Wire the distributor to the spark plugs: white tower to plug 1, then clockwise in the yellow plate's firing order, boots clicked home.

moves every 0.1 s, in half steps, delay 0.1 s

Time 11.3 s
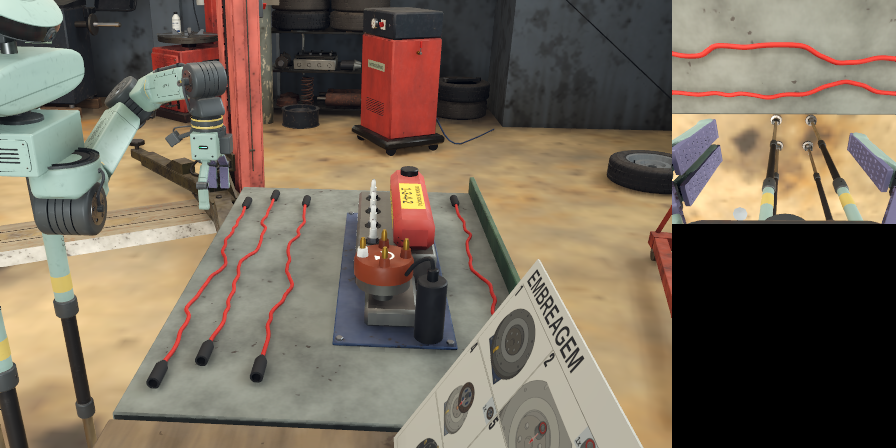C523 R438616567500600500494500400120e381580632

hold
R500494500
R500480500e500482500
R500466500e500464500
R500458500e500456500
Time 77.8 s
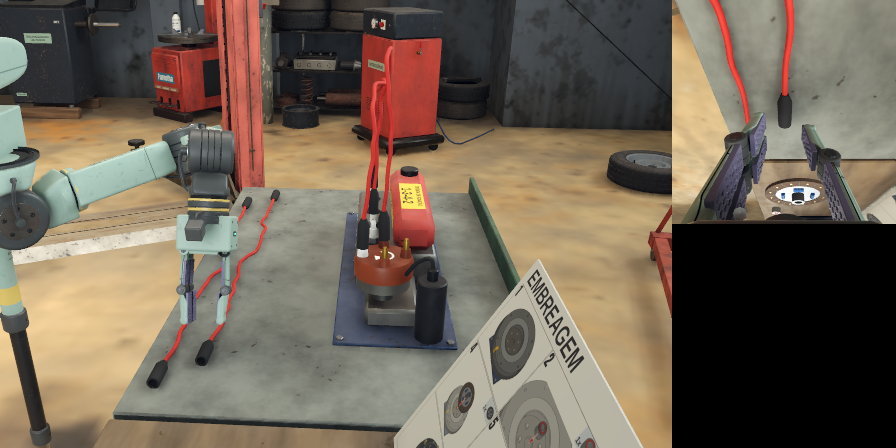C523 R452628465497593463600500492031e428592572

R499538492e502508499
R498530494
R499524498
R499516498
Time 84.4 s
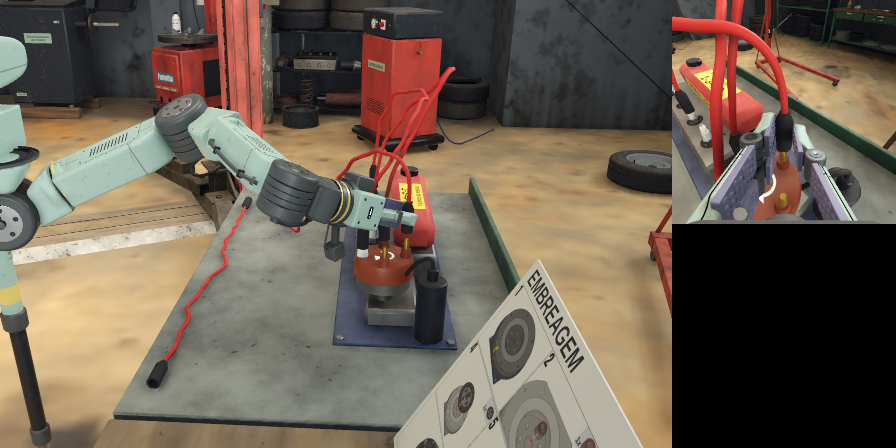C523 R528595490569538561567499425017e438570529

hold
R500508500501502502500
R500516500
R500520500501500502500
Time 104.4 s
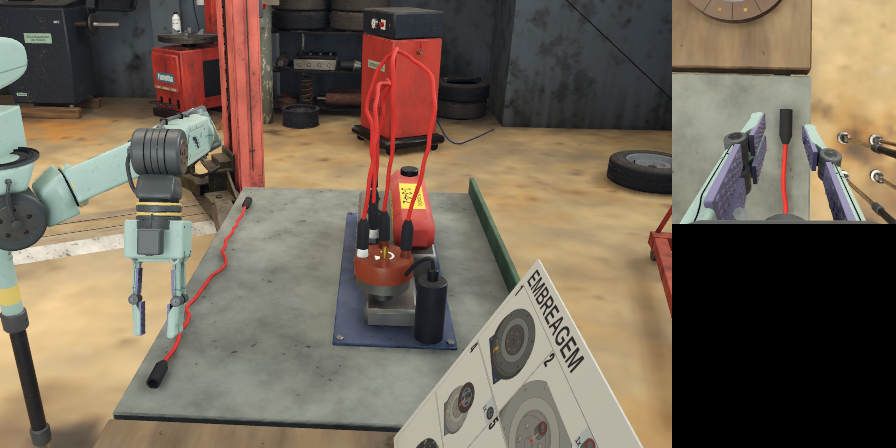C523 R438624450499593463400500505038e432582562

R497510499500502500500
hold
hold
hold
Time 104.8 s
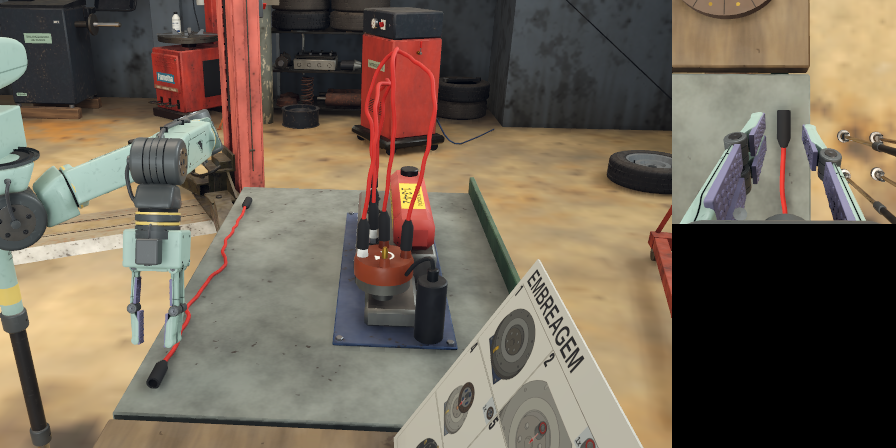C523 R437625450498593463400500506038e432582561

hold
R502516499500500500496
R502534499498500501493
R502542499e502516506
R500540500
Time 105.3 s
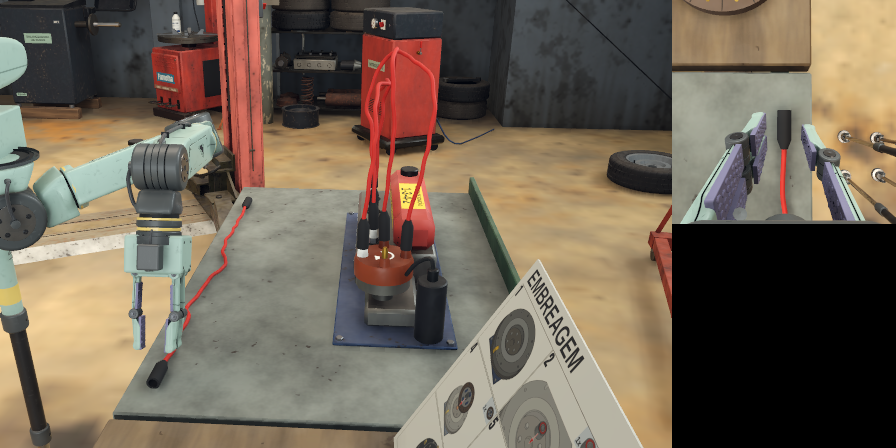C523 R438630450498593462400500506031e433585562

R500534500
R500526500
R500516500
R500510500
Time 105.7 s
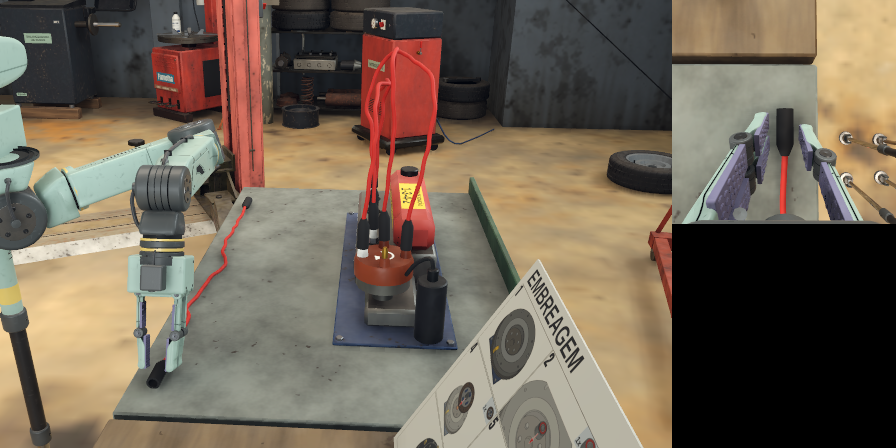C523 R438636450498593462400500506031e433588563

hold
R500502500
R500500500500500500469
hold
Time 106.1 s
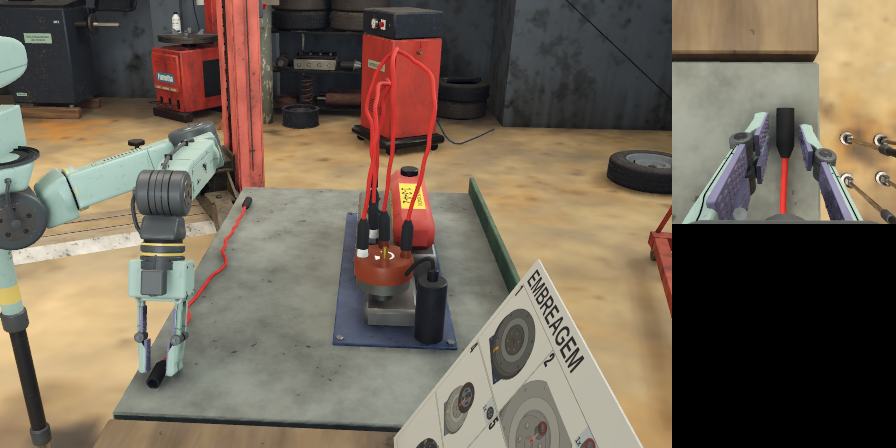C523 R438637450498593462400500506031e433588563

R500500500
hold
hold
hold
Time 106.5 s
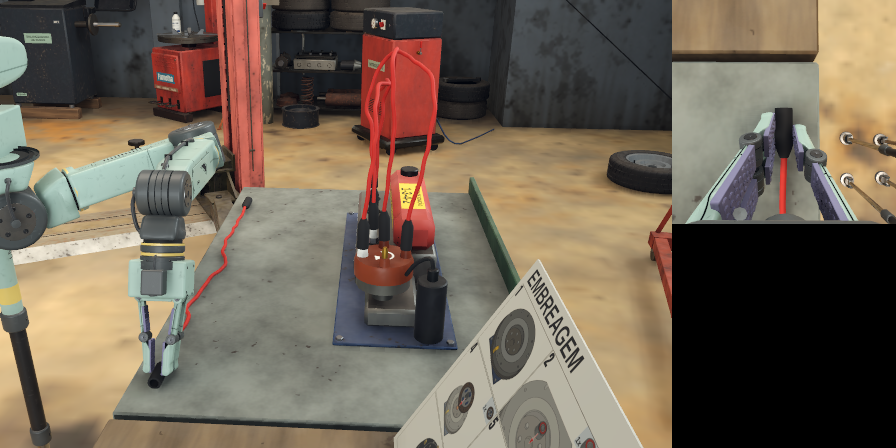C523 R438637450498593462400500506017e433588563

hold
hold
R500498500
R500492500
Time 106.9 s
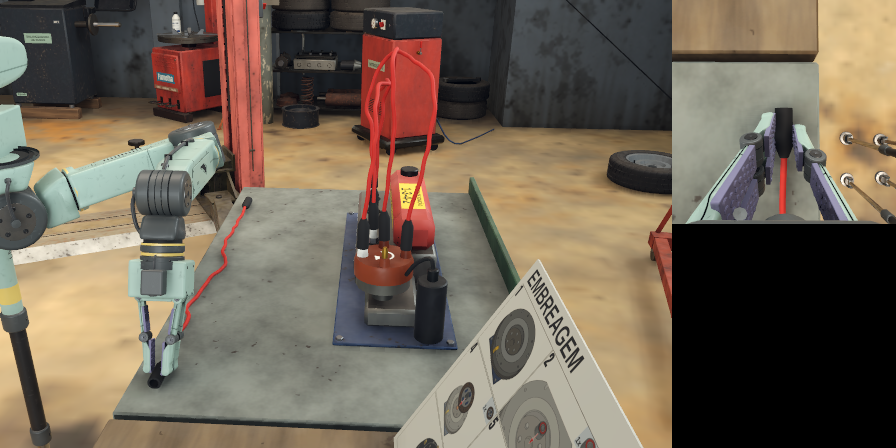C523 R438637450498593462400500506017e433588563

R500484500
R503470501504502499500
R507456502509504495500e499462484
R515446508517510488500e498444469
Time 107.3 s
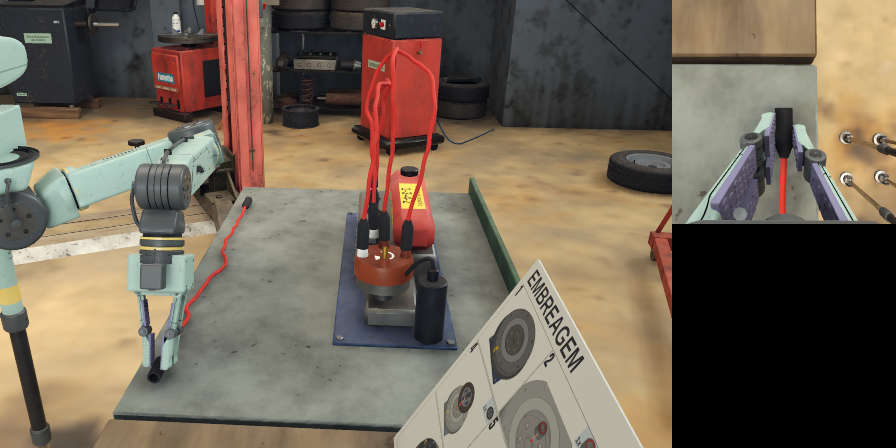C523 R438632450498593464400501507017e433584561

R520444508523514486500e498438463
R515464506518510490500
hold
R501500502
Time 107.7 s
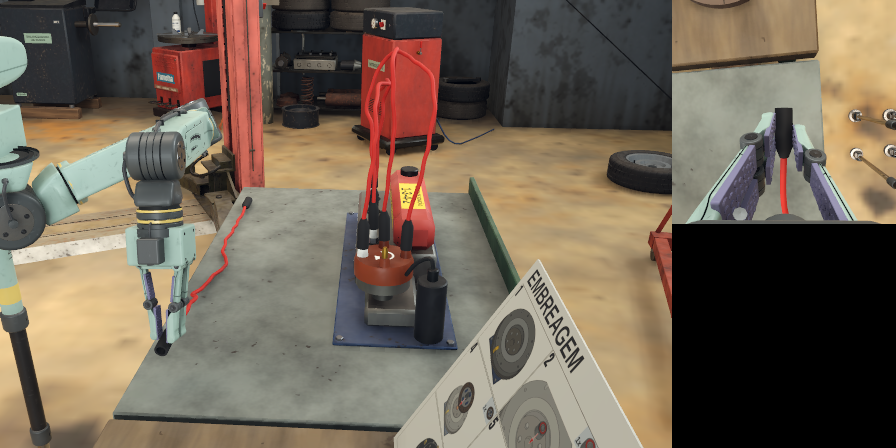C523 R441623451504597476401507515017e433575555

hold
hold
R512476504510506492500e510502480
R525456511522514484500e512488460
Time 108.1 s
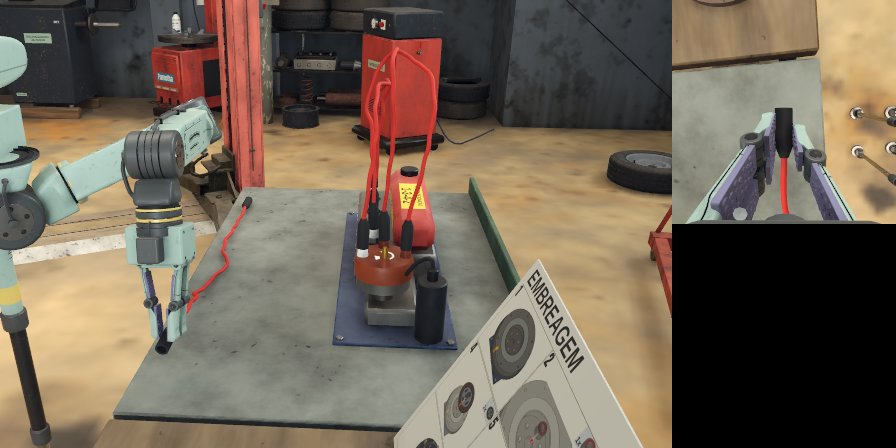C523 R442623452504597477401508515017e433576554

R539456517528516482500e505468456
R552466523530516482500e496460463
R561478526530518482500e494464468
R565484525529518480500e494468470
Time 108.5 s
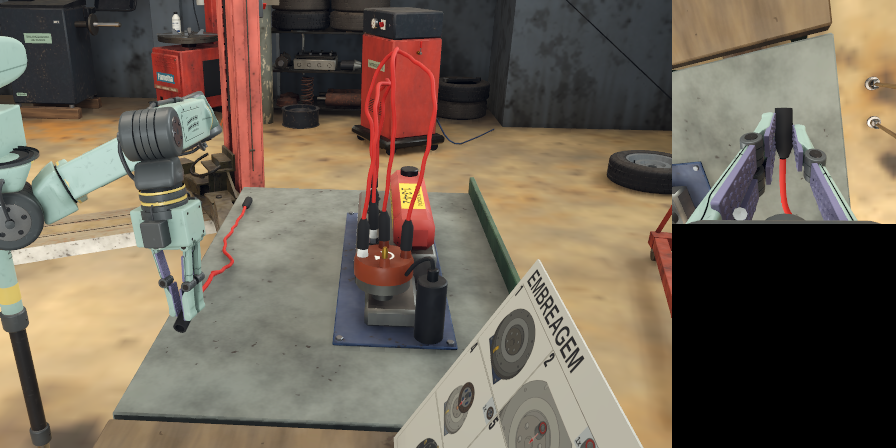C523 R451614455515599495406516529017e433569546

R566486527529518480500
R564484527529518480500e504490473
R563484525529516480500e509504476
R563484525529516480500
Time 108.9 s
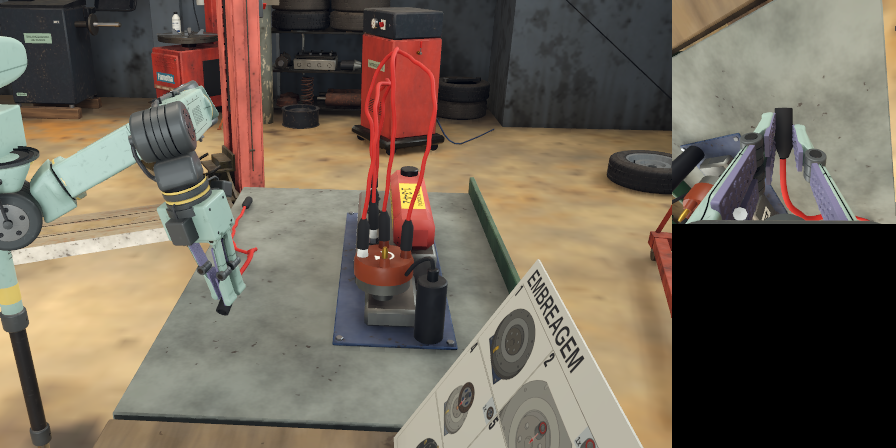C523 R465611461529595512413521545017e434567541

R563480525529518480500
R563474525529518480500
R561470524529518480500
R558470523529518480500
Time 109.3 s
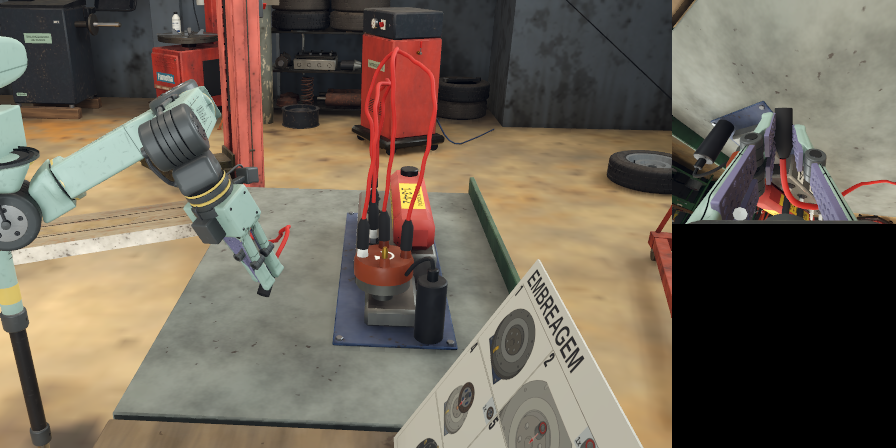C523 R478606466544586527423521560017e433563537

R556466524529518480500e497492491
R558464523529518480500e500498494
R558466521529516480500
R556466522529518480500e498496501
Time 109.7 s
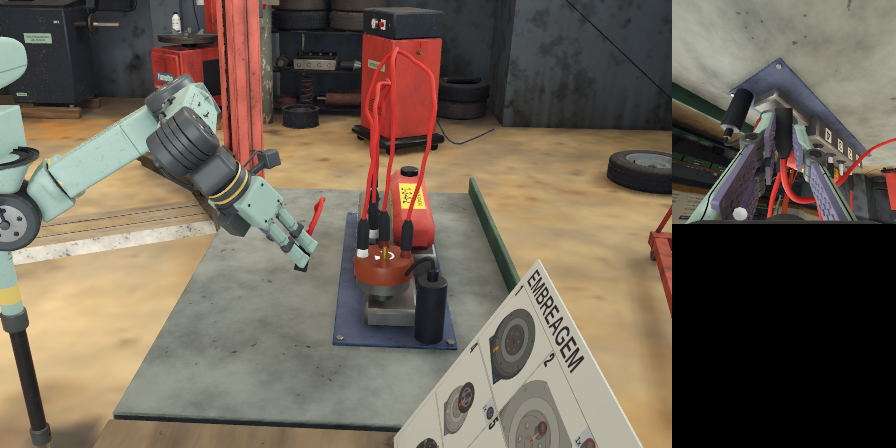C523 R491599471559572537434517573017e432561536

R558464523529518480500e503506508
R561470526527518480500e506516513
R561478524527518480500e507520515
R559484525527518480500e508524518
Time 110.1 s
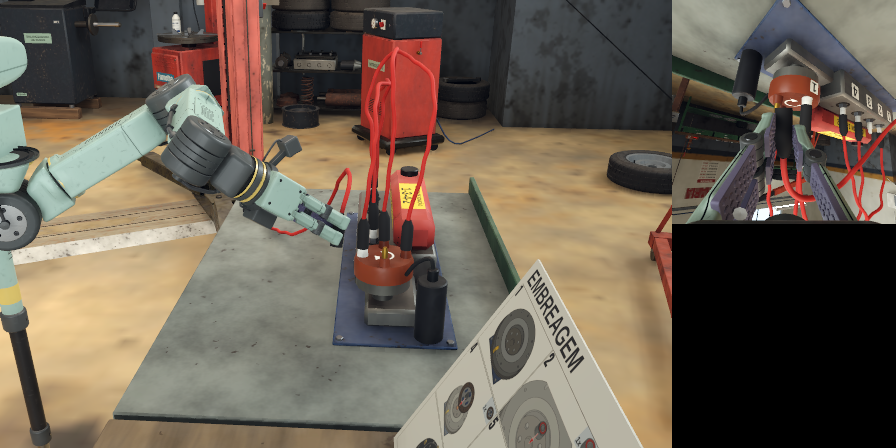C523 R503592476573554542446509584017e433564538

R552494523526516483500e510526518
R547502522522512484500e506520519
R540512518512508492500e504516513
R535514518505504496500e508524512
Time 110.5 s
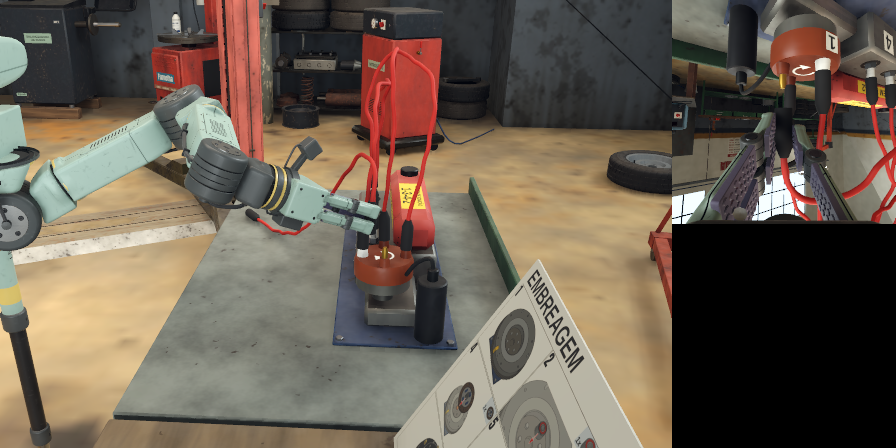C523 R514591481583538542455500589017e435568541

R523510511e509522508
R508504504
hold
hold
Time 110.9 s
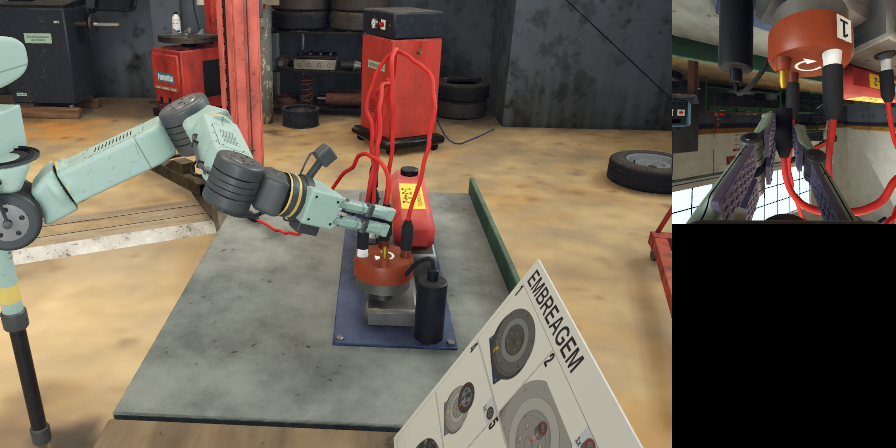C523 R518593483583537541456499590017e436571542

hold
hold
hold
hold
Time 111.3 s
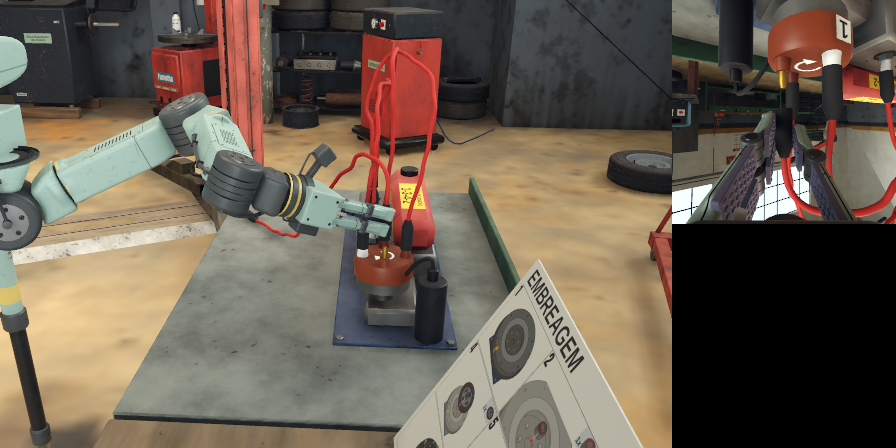C523 R518593483583537541456499590017e436571542

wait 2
R500506500
R502514499503500501500
R502520499
R499520498
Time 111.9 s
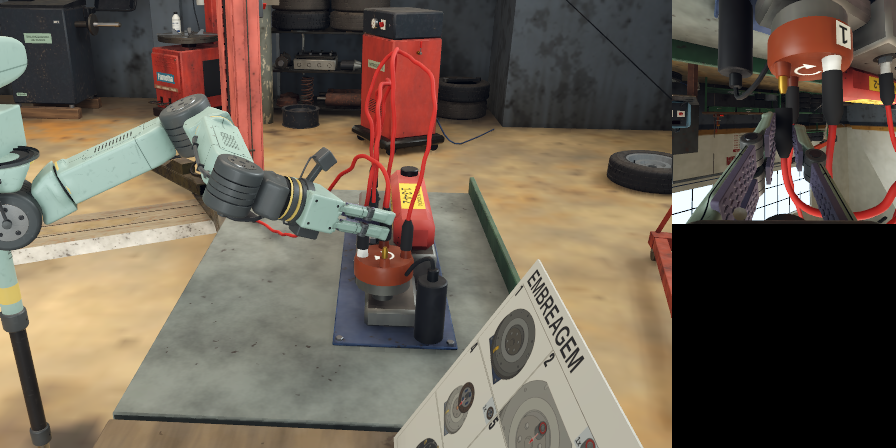C523 R518596483583537542456498590017e436572542

R500520500
R500520500
R500518500
R500518500
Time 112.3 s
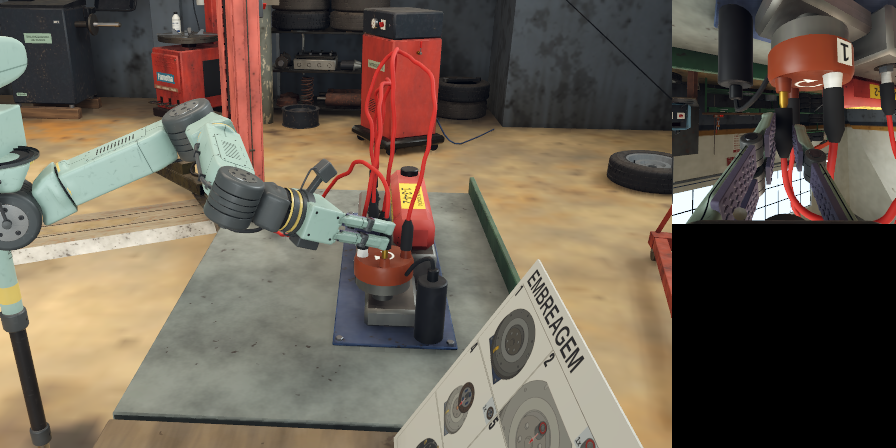C523 R518600482583537541456498590017e437574542

R500520500499498503500
R500524500
R501530502497500505500
R503538501497502509500
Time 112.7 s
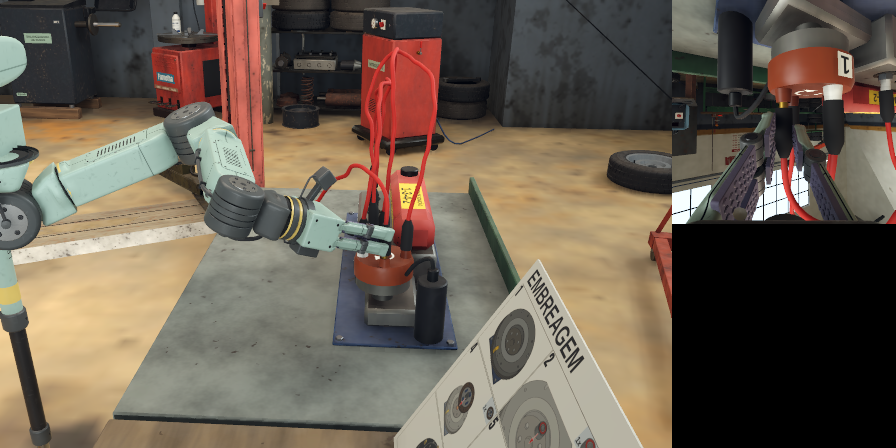C523 R518602483583536542455499590017e438576542

R503548501496500514500
R503554501497500516500
R505554503
R507546502496500514500
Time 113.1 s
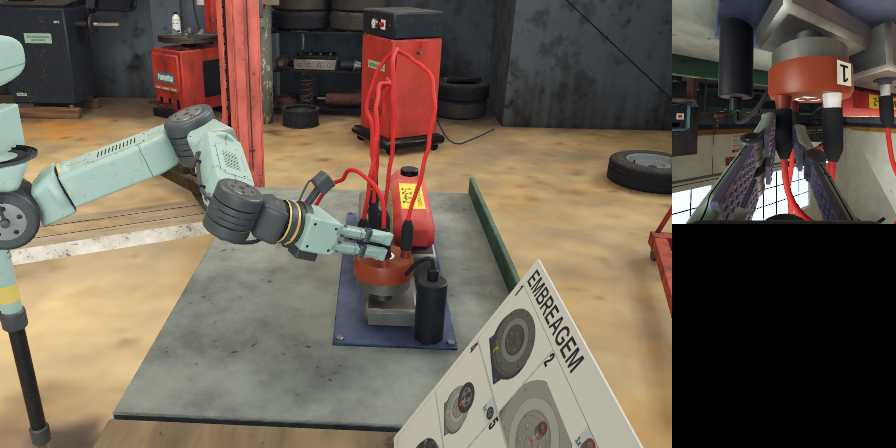C523 R518603482583537541456500590017e438577542

R507546502
R507542502
R505526503499500509500
R504510501502500506500e496490499
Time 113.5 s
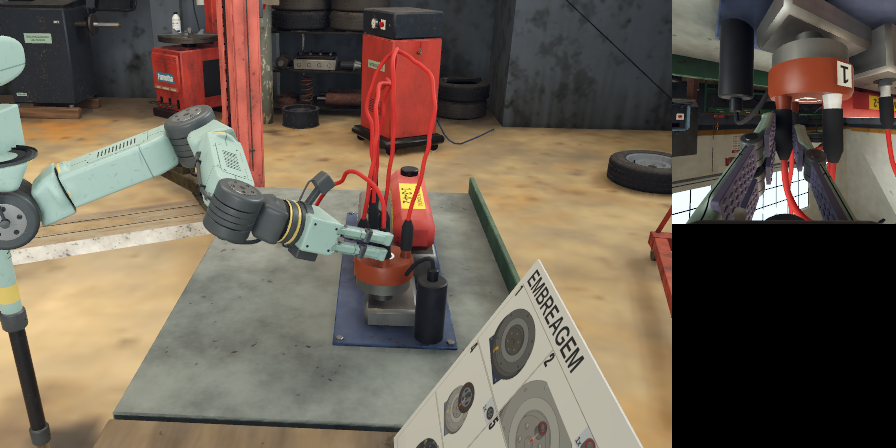C523 R518603482583537541456500590017e438577542

R504500501503500503500
R503494501503500501500
R503492501
R503492501499500498500
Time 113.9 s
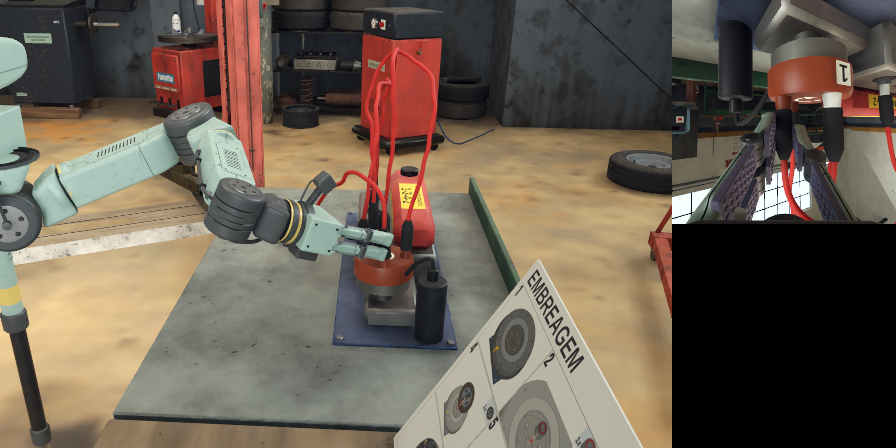C523 R518603482582538542456498590017e437576542

hold
hold
R503496501501500497513
R500498500
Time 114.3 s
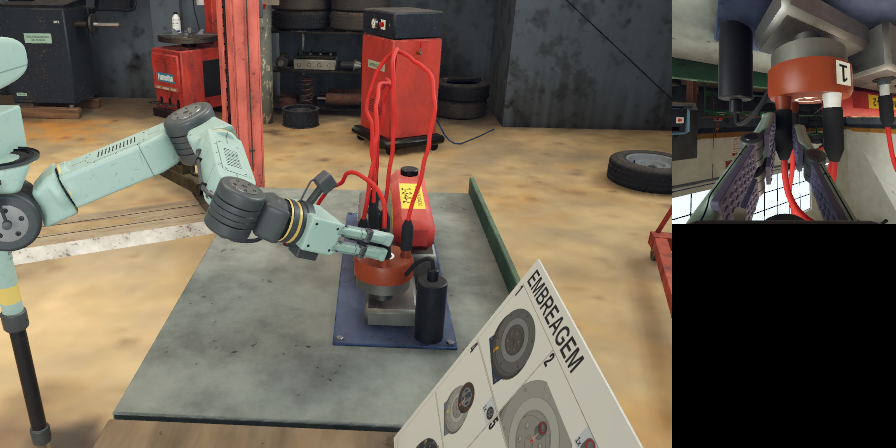C523 R518603482582538542456498590017e438576542

R482490491
R458484482
R435482494
R422486518
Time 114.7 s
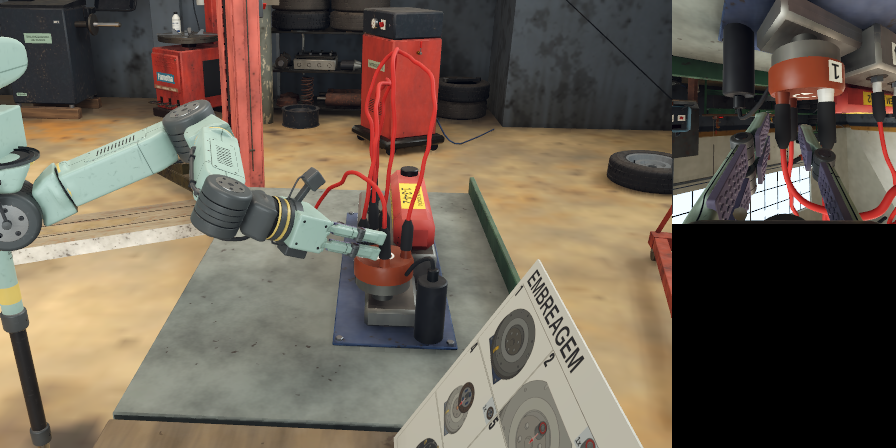C523 R510600480583537542456498590030e437573542

R424498550
R430510574498498501508e465490579
R438518588496494501500
R445520590494488502500
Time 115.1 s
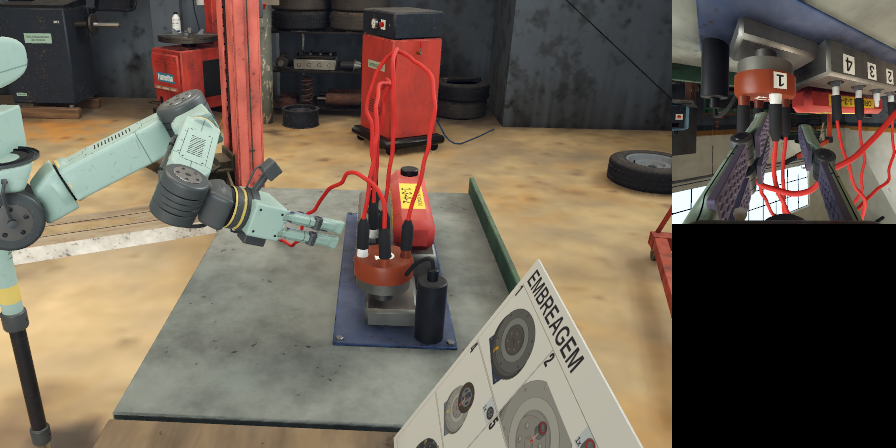C523 R495601494583538542455499589035e430572557

R452522585489476504500
R459518579485468505500e483514537
R462518576484464508500e477496533
R464518575482464508500e468478530
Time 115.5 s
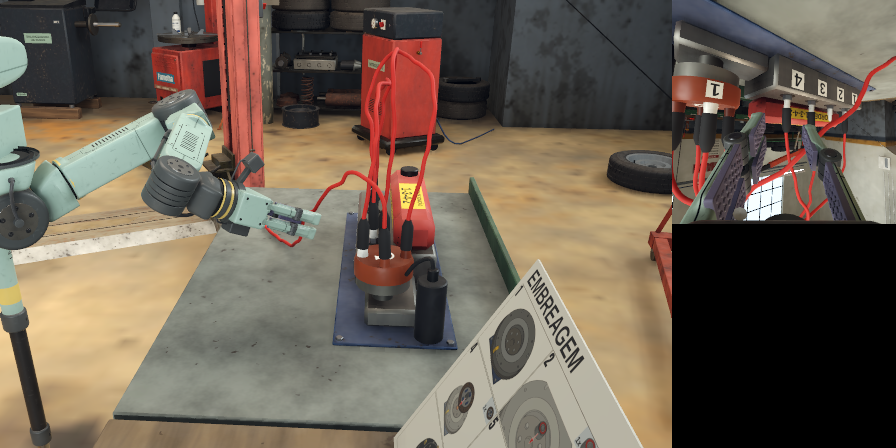C523 R485606511572545553439506579038e425574567

R462518578481464506500e462474532
R464518575483466506500e461480534
R466516576483466506500e461486536
R466514576481466506500e460494538
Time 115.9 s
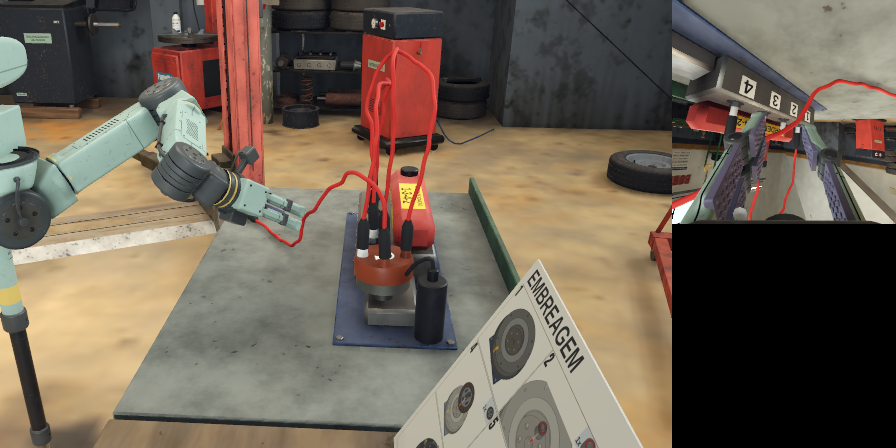C523 R478609527555555562421512560038e416569575

R468514576481464506500e459498541
R469514578483464506500e458502539
R471512577483466506500e456504540
R471510577483466506500e456508540
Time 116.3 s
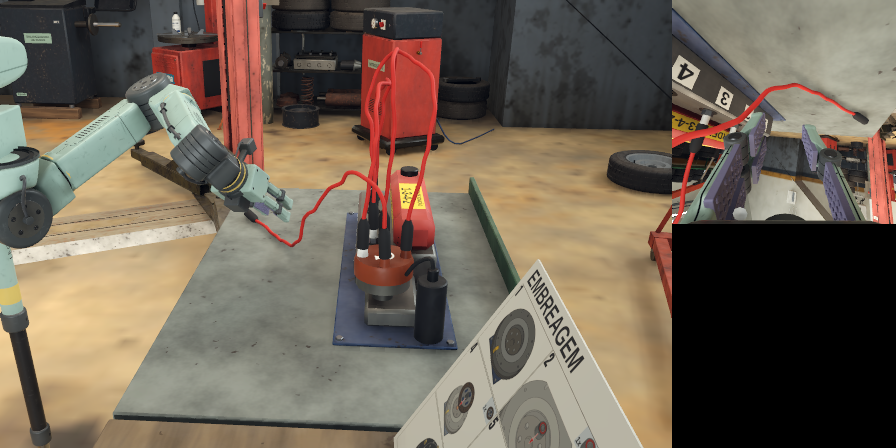C523 R471612544537566566408516536038e407569584

R472510581483466506500e451502535
R473510578483466506500e444484527
R475508578483466506500e447488526
R477508577482466504500e454504528
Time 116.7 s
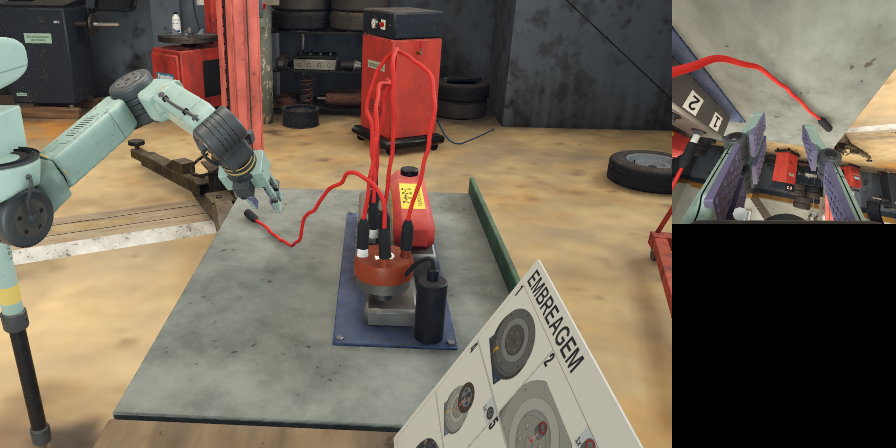C523 R465614561517575563402515509038e396568591

R478508579482466504500
R478508581483466506500
R480508578483466506500e461494515
R480510578483466506500e459484509
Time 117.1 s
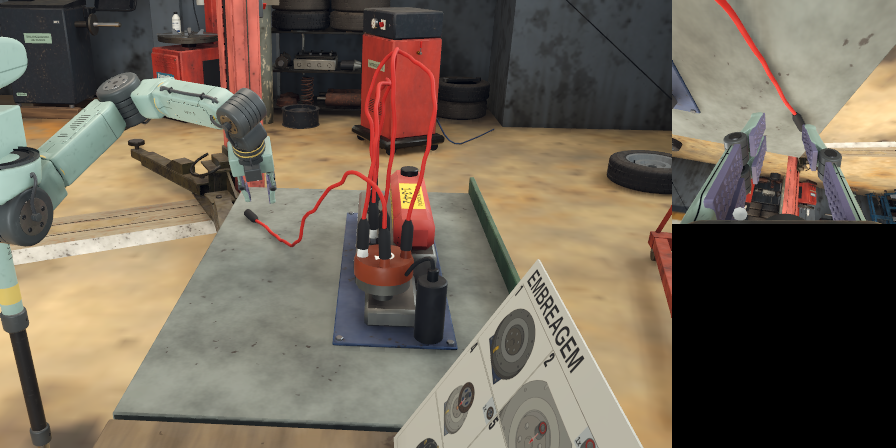C523 R461616578499584555402510483038e387571596

R480510578483466506500e466498511
R483516575483468506500e478518516
R485522568485470505500
R485528558487474504500
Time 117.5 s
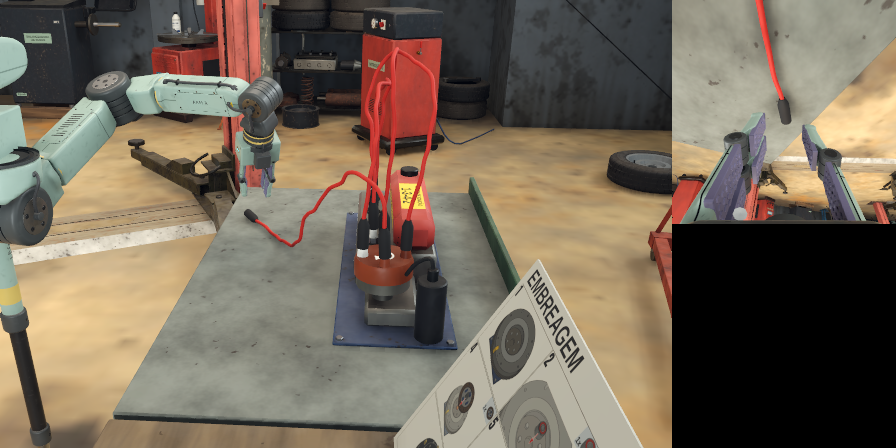C523 R457619594484590541409503459038e382573599

R490532541492482501500
R496534525496490499500e493504504
R499522509e497494499
R499506503e499494498
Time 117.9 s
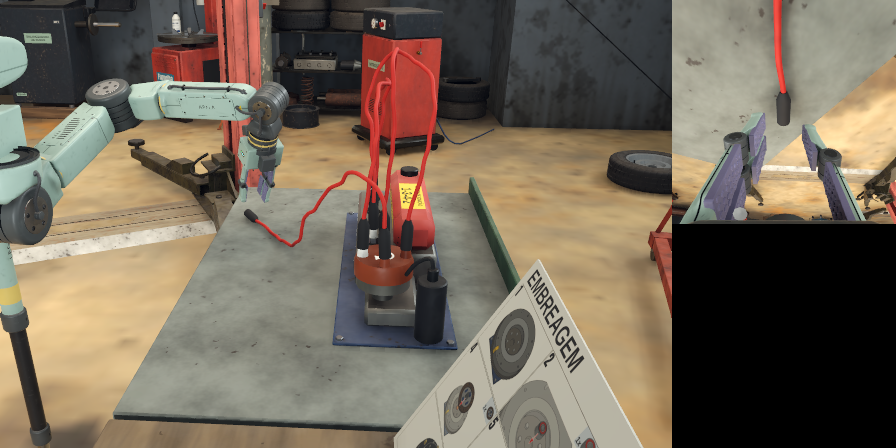C523 R456625600479591535413500450038e381575600

hold
R500500500
R500502500500500500496
R499516504
R496532508500500500493
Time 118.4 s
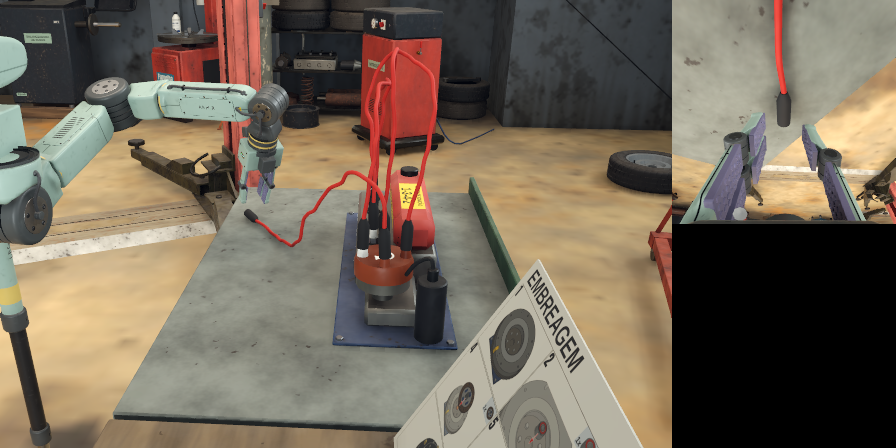C523 R456626600480591535413500450036e380575601

R495540510
R496538508
R497530505
R499524503
